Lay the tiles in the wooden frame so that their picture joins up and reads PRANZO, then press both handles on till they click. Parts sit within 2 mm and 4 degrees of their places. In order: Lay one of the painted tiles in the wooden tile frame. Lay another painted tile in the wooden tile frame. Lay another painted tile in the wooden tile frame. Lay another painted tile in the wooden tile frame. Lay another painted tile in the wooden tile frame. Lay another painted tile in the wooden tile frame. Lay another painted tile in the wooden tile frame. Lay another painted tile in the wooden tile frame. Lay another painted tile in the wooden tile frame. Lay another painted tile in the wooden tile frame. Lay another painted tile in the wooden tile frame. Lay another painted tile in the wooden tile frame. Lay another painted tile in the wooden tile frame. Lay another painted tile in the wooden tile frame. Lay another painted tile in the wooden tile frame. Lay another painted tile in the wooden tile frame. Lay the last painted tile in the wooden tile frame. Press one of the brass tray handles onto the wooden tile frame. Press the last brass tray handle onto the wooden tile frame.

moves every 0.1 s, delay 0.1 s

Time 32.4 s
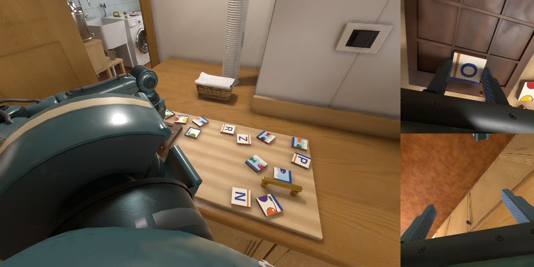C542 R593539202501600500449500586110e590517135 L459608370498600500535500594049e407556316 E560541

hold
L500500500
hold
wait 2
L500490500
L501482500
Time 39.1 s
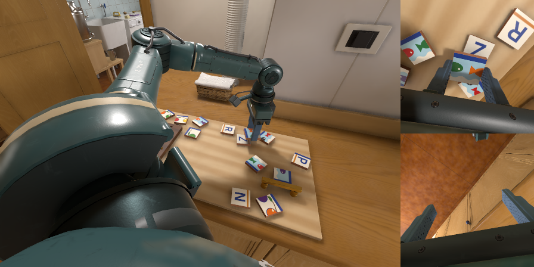C542 R593539202501600500449500586110e589518135 L545603368499600501501499600049e468533359 E560541

L433501503500482501500
L434500503500482501500
L434500503500482501500e442530467
L432500503500481500500e445532461
L433501503500482500500e452529457
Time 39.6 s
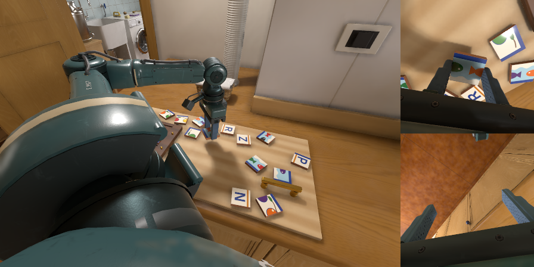C542 R593539202501600500449500586110e589518135 L505602369499600501464499593049e433545347 E560541

L432500503500482501500e459523455
L432500503500482501500e465519454
L433501503500482501500e471514455
L432501503499482501500e474501457
L432500504500482501500e477494459
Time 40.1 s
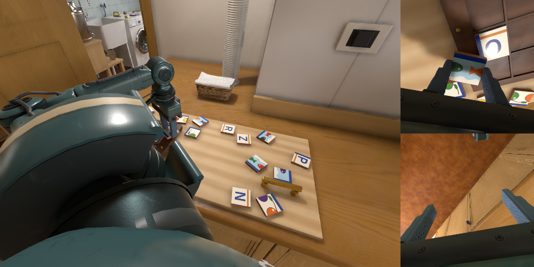C542 R593539202501600500449500586110e590517135 L469602370500600501435499576049e411557322 E560541

L434499503500482500500e481486463
L433500503500482500500
L434500503500482501500
L442500503501484501500
L452500502501487500500
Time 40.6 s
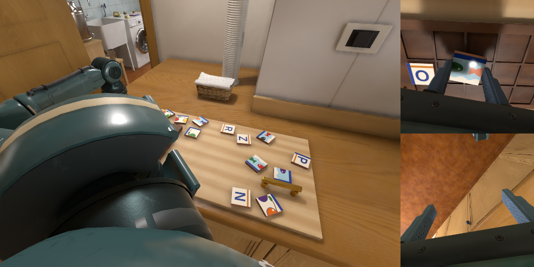C542 R593539202501600500449500586110e589517135 L436602371500600500415500553049e402553303 E560541

L465503502500491500500e498503490
L477506502500494501500
L489505501500497501500
hold
hold
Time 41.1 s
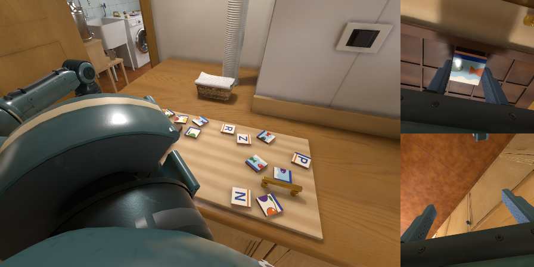C542 R593538202501600500449500586110e590517135 L415604372499600501406499535049e401553298 E560541

hold
hold
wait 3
L500506500
L500511500
L500511499
